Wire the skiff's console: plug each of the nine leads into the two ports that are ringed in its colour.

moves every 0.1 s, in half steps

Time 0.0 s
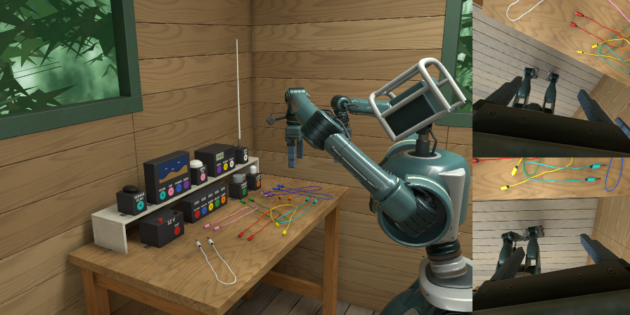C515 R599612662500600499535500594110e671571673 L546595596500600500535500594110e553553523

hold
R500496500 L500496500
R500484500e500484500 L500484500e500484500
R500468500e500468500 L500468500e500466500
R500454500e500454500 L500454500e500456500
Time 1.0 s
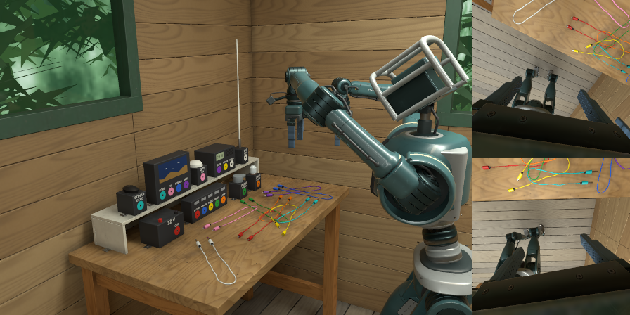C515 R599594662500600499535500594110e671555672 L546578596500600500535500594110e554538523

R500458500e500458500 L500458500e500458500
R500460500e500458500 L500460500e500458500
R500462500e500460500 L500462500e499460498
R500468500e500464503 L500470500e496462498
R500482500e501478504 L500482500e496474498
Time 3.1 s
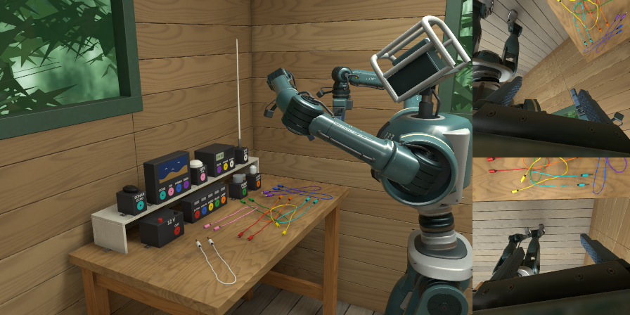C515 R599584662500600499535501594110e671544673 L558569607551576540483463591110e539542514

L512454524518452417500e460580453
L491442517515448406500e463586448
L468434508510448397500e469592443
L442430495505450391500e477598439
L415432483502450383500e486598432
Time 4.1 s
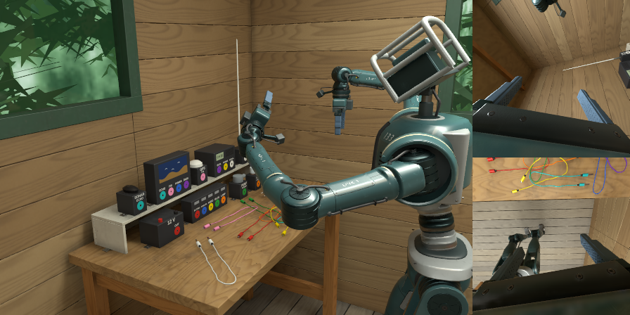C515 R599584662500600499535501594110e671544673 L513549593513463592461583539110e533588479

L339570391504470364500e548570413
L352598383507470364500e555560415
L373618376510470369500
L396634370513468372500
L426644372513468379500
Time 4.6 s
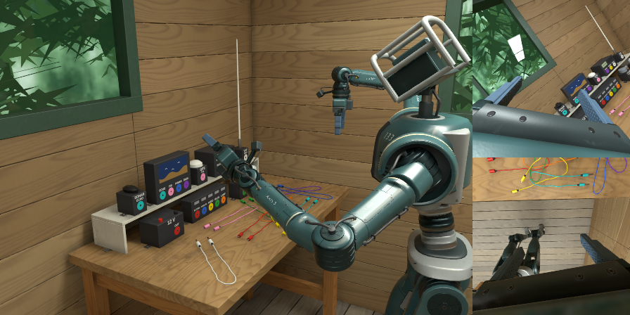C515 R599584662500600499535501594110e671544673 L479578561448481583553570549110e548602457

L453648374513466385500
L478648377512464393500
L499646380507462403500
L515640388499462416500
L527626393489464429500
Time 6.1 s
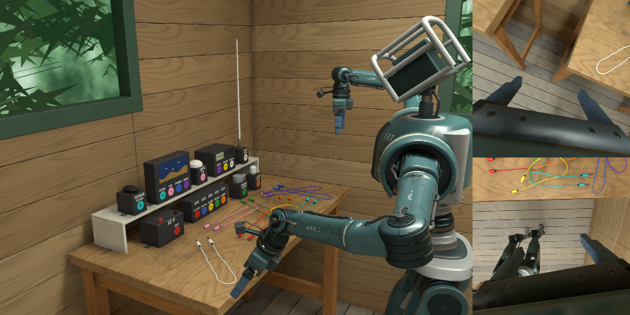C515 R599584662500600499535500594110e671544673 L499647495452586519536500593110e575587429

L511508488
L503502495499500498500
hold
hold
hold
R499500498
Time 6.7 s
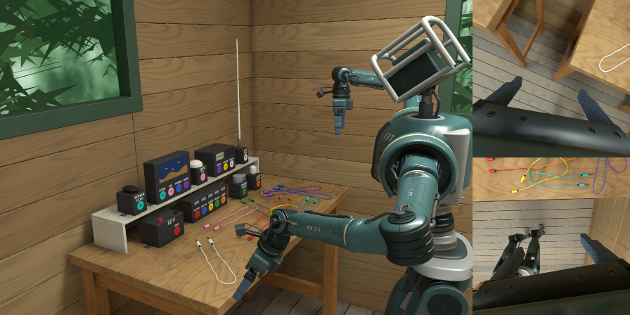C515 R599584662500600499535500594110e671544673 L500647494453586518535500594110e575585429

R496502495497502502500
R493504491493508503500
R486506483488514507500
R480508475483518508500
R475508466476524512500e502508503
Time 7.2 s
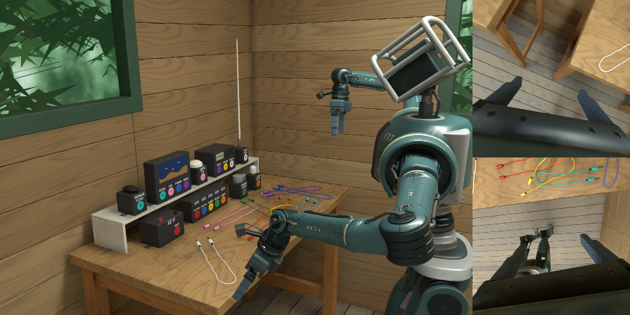C515 R595586657494599490545512589110e671545674 L500647494453586518535500594110e575585429

R470506460469530512500e502510503
R464504452463536512500e502516506
R458500447458542511500e501518507
R452492443449550510500e501520507 L500500500
R449482443441554506500e502524509
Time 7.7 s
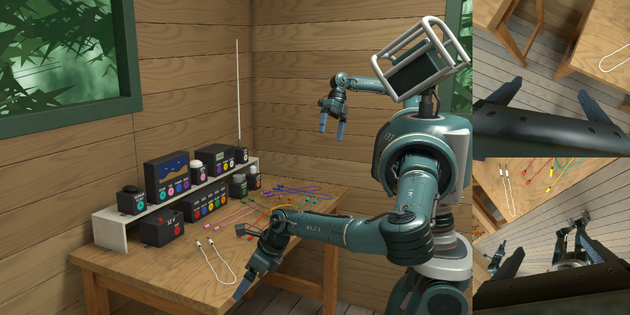C515 R585585644475588459570545555110e672549675 L500647494453586518535500594110e575585429

R445472444434558501500e503528510
R442462449428564496500e502528509
R438454458418566491500e502530509
R434446468412568486500
R433440484403568478500
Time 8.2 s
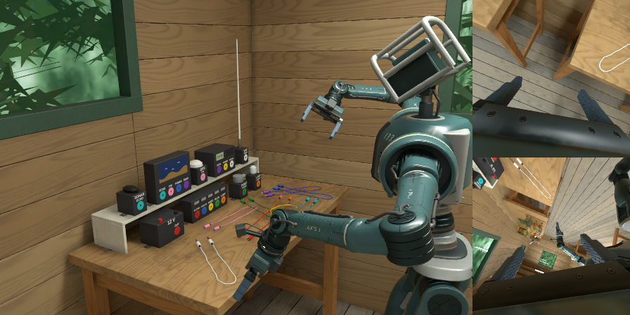C515 R569574633447550432583547470110e672555677 L500647494453586518535500593110e575585429

R433436502396566473500
R432438521390564468500
R433446541386560463500
R435458560381558460500
R440476576375556459500
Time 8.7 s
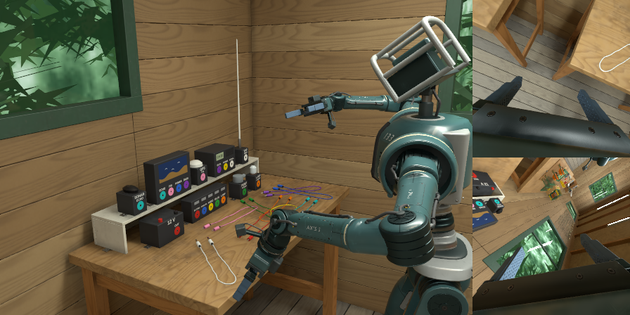C515 R551560643418504443551460424110e671563679 L500648494453586518535500594110e575585429

R446494589371552457500
R452514597369548458500
R459538599372546459500
R469560596373546460500
R480578590376546463500
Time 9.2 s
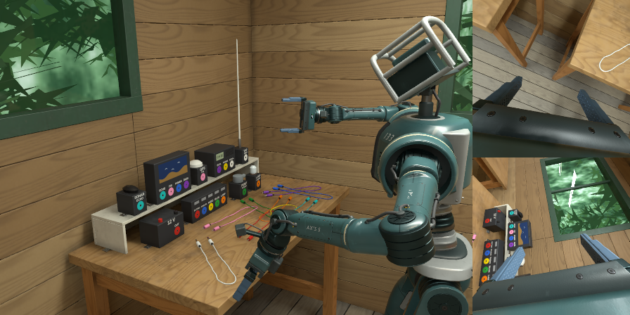C515 R541569667401497487502400507110e671572680 L500648494453586518535500594110e575585429

R490594580380546465500e495538504
R498608568386546466500e495524504
R508612552394546470500e496520501
R518622539398546469500
R530630527406548465500
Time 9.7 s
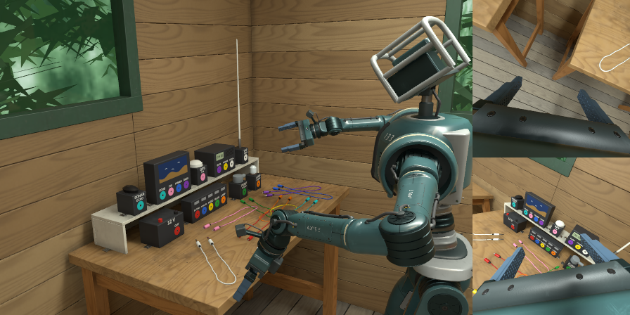C515 R543598682406530517500452588110e669581681 L500648494453586518535500594110e575585429

R543638519420548461500
R556646509437544456500
R568642505451538452500
R571628499463532453500
R570606495470526460500
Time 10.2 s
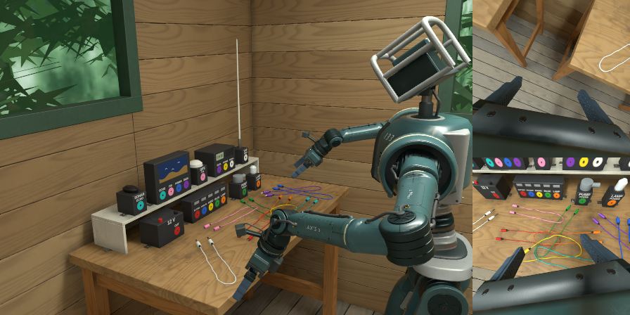C515 R558634683434572521524494597110e669585680 L500647494453586518535500593110e575585429

R565586492477520465500
R558566492482516471500
R542546492488512479500
R529528495493508485500
R515514496
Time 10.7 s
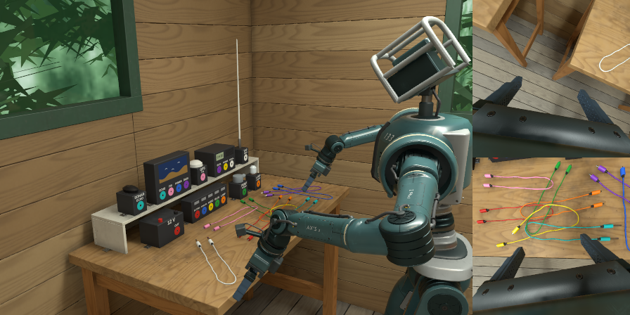C515 R570647681453586518535500594110e669585680 L500647494453586518535500594110e575585429

hold
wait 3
E502501
E518510
E544524
E566536
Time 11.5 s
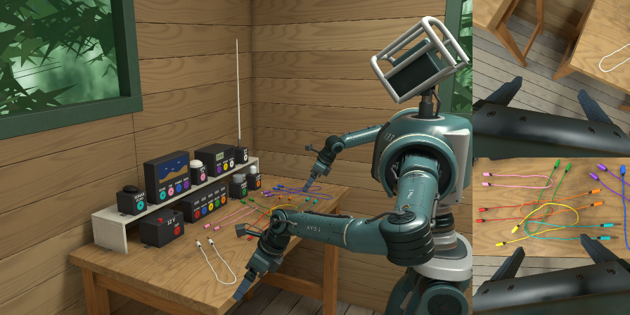C515 R570647681453586518535500594110e669585680 L500648494453586518535500594110e575585429

E570538
E552528
hold
hold
hold
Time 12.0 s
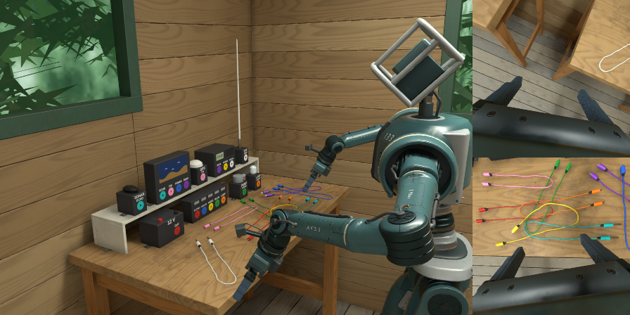C515 R570647681453586518535500594110e669585680 L500648494453586518535500593110e575585429

hold
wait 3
B504498498
B513493494
R498502501 B524487490
B534482486
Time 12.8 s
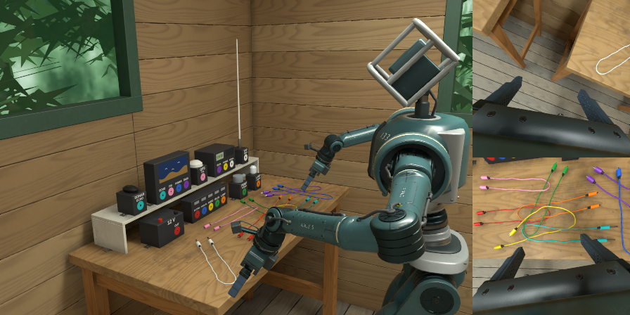C515 R569647686453586519536499593110e668585684 L496647500453586519537500593110e570585434

R497504503497500499500 B542478482
B549474478
B554470476
B559468475
B560467474
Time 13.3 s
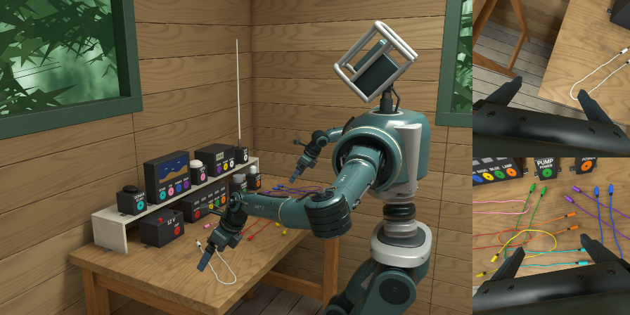C515 R561647714455587522544500590110e659585704 L473648534455586522544500590110e542585463

B560467473
B558468474
B555470476
B551472478
B544476481
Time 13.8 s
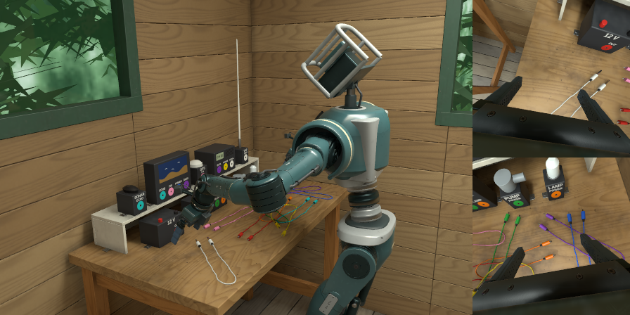C515 R554648747457587525552500586110e652585728 L451648575457587526552500585110e513585498

B535481484
B526486488
B516492493
hold
hold
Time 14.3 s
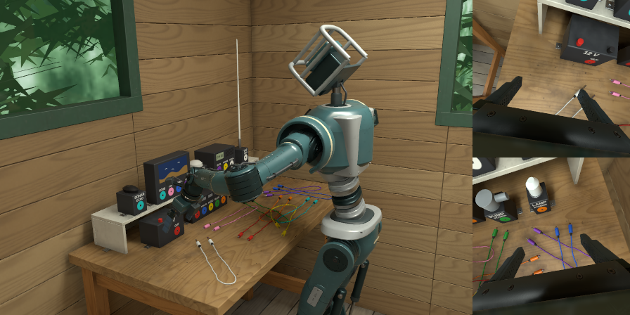C515 R553648760458587527555500584110e649585737 L443648593458587528555500583110e502585513

hold
hold
hold
hold
hold
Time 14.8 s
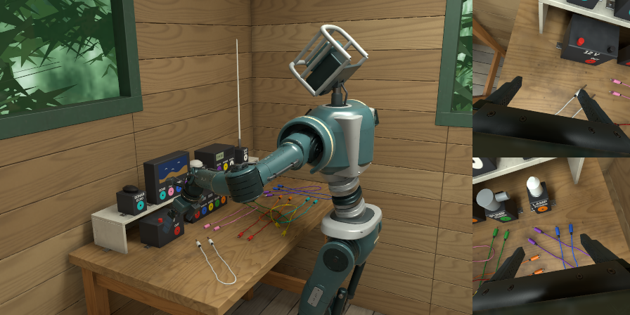C515 R553647760458587527555500584110e649585737 L443648592458586528555500583110e502585513

R491504494500504500460
R477512486500508500460
R455524472500514500460
R438532460500520500460
R420540447500526500460
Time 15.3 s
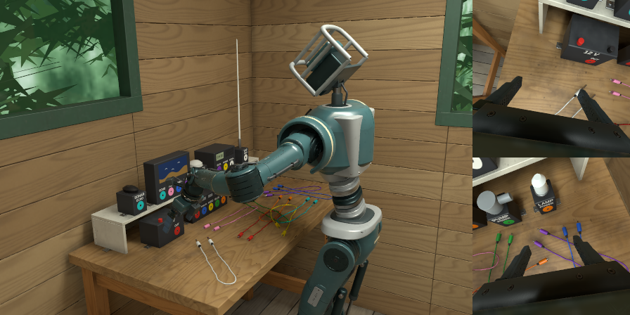C515 R544652754461587531562501578079e641604736 L443647592458586528555500583110e502585513

R408544440500530500460
R401548436501532502460
R402546435501532502466
R413544440500528500500
R427536450500524500500
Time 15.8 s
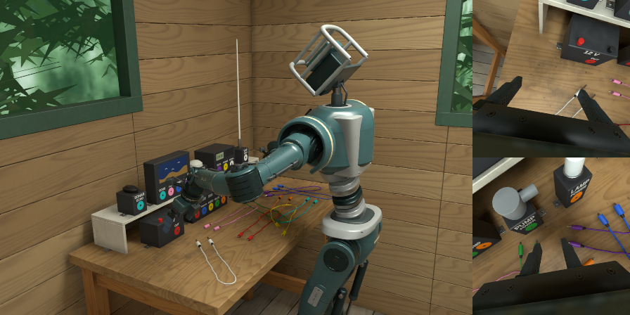C515 R520663738471587540581500559034e610630726 L443648592458586528555500583110e502585513

R447526463500516500500
R466516477500510500500
R485508491
hold
hold
R502500499
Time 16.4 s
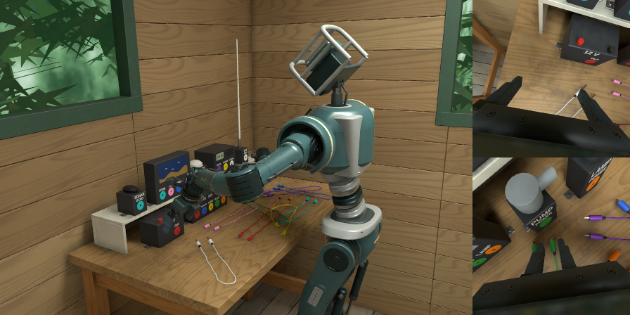C515 R512667733474587543586500551027e599634720 L443648592458586528555500583110e502585513

hold
R500506500
R500514500500502500500
R501526497
R501540497501504502500e503506493
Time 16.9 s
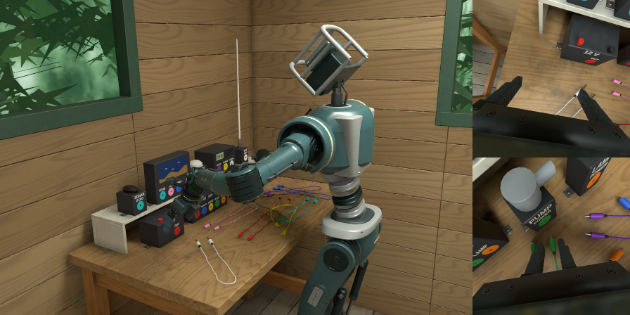C515 R512670732475587543586500551027e600634720 L443648592458586528555500583110e502585513

R501548497501504502500
R501550497500504500500
R501540497
R499526498
R500512500500500500473
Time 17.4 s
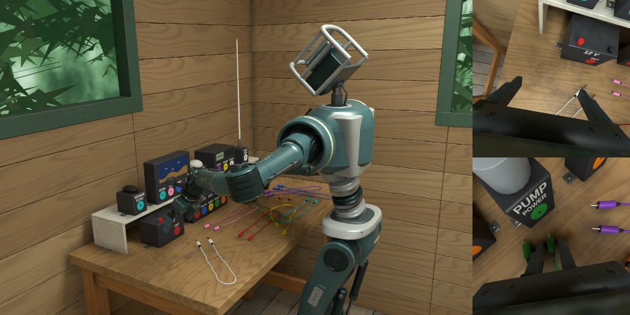C515 R512680732476586544588500548027e600637717 L443647592458586528555500583110e502585513

R500508500
hold
hold
hold
hold
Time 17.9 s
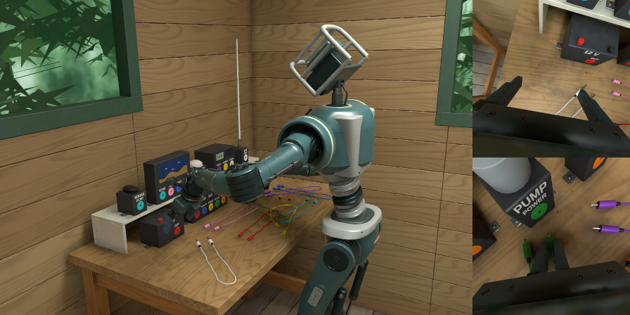C515 R512680732476586544588500548012e600637717 L443647592458586528555500583110e502585513

R500504500
R500496500
R500474500500498500500
R500446500501496502500
R500416493505488504500
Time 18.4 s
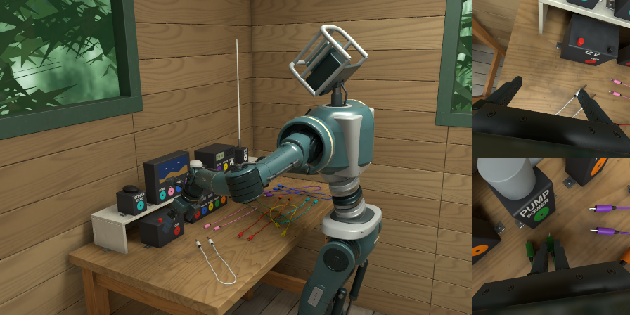C515 R512675732475586544587500550012e600636718 L443648592458586528555500583110e502585513

R498392487510478505500
R498370482514466510500e510464541
R498358475516458513500e515456548
R497350471518452517500
R498348468518450520500
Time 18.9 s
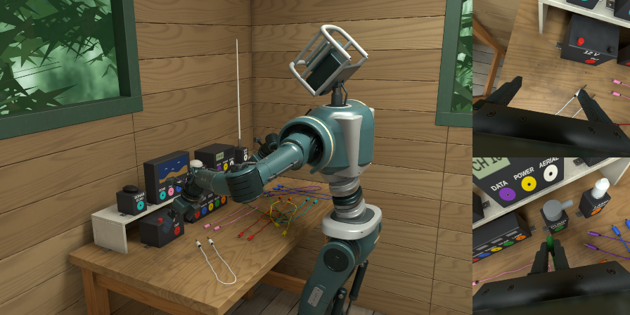C515 R512642726453577543568500574012e603627728 L443647592458586528555500583110e502585513

R497346466516450521500
R497348466514450522500
R494348461511450521500
R490350456509452521500e482444531
R486352449505454518500
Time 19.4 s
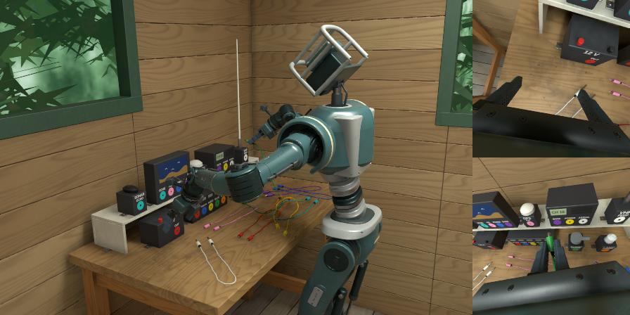C515 R511602717424561523529500596012e603614737 L443647592458586528555500583110e502585513

R483358444503458515500
R478358438502460513500
R476358434500462512500
R478360433498462511500
R478362433498462511500
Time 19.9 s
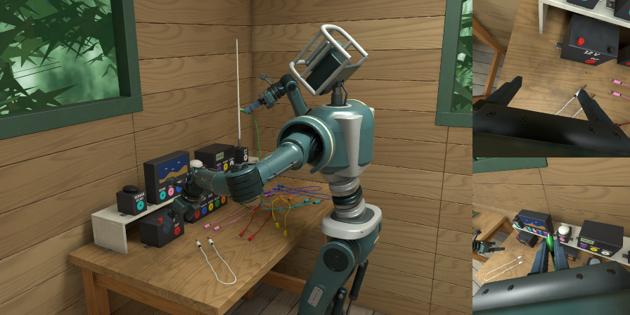C515 R506565700414552494493500600012e583596739 L443648592458586528555500583110e502585513

R478360433498462511500
R478360433498462511500
R478364433497464509500
R477370432497466509500
R472384425497472507500
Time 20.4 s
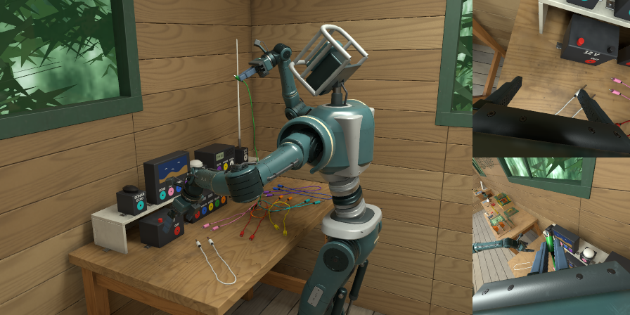C515 R500529683418544464460500592012e564572731 L443648592458586528555500583110e502585513

R462408417498480504500
R455436413
R452462416502500499500
R461480433502502496500
R474488453501502497500
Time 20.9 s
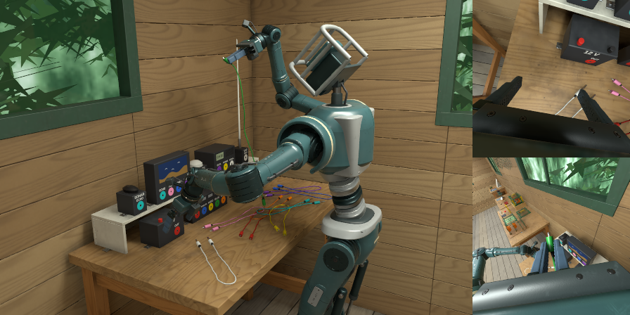C515 R489514662421545458453500588012e553555716 L443648592458586528555500583110e502585513

R486494475
R495498492
hold
hold
hold
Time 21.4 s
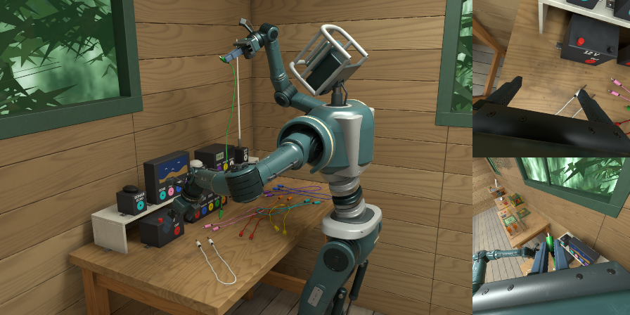C515 R487513658421545458453500588012e552553713 L443648592458586528555500583110e502585513

hold
hold
hold
hold
hold
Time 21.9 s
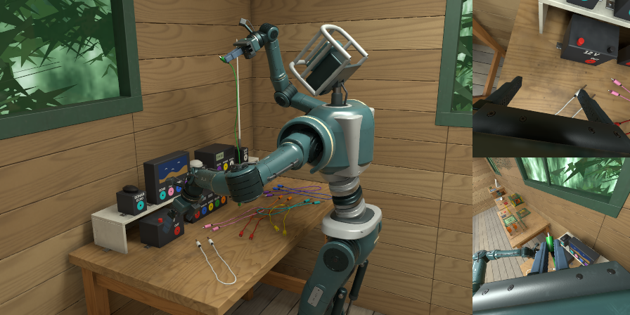C515 R487513658421545458453500589012e552553713 L443648592458586528555500583110e502585513

hold
hold
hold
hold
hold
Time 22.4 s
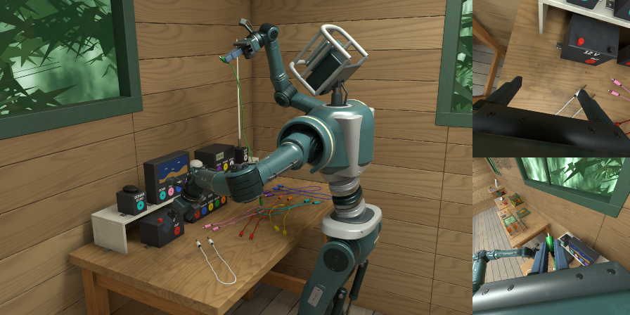C515 R487513658421545458453500589012e552553713 L443648592458586528555500583110e502585513

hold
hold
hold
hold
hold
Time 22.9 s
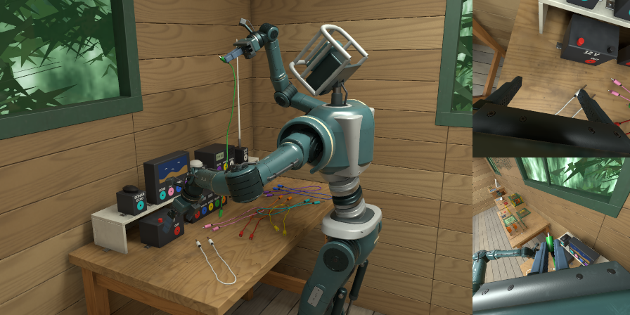C515 R487513659421545458453500589012e552553713 L443648592458586528555500583110e502585513

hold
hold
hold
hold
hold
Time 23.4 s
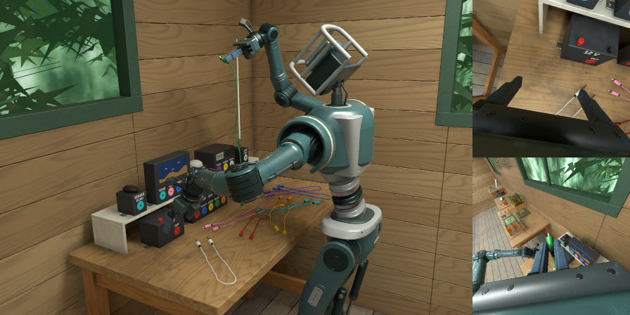C515 R487513659421545458453500589012e552553713 L443648592458586528555500583110e502585513

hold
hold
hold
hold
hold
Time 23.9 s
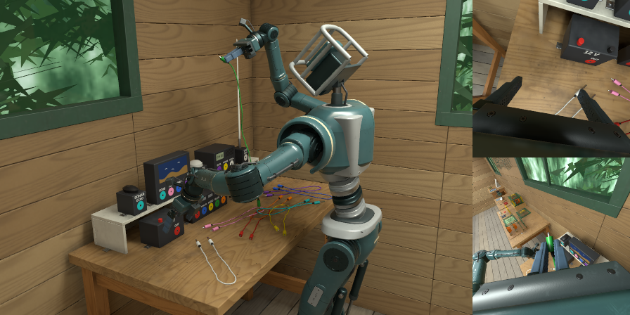C515 R487513658421545458453500589012e552553713 L443648592458586528555500583110e502585513

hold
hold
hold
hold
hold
